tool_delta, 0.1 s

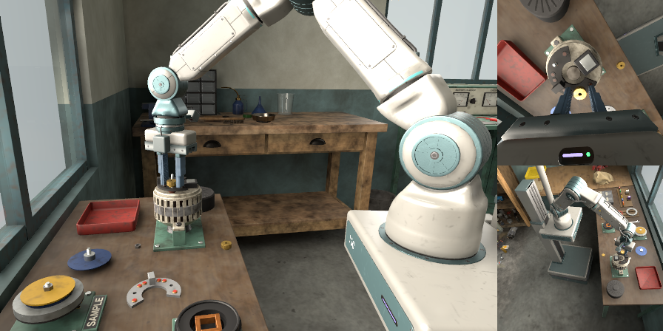R -175 259 783, 0 100 0, 92 0 -39, 33. Base. Camera 412, 1 27 96, 100 -2 0

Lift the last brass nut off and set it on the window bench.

R500500500500500563500 B500500500
